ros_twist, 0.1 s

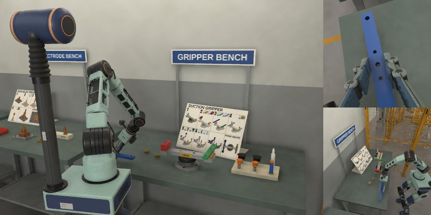R 520 123 918, 17 59 -79, 96 -27 1, 27. Base. Camera -952 -464 1581, 95 20 -25, 20 -98 -3

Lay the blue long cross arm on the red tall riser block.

twist: {linear: {x: 0.013, y: -0.113, z: 0.111}, angular: {x: 0.03, y: -0.02, z: -0.71}}
gripper: {position: 0.017}
cmd_vel: {linear: {x: 0.000, y: 0.000}, angular: {z: 0.00}}
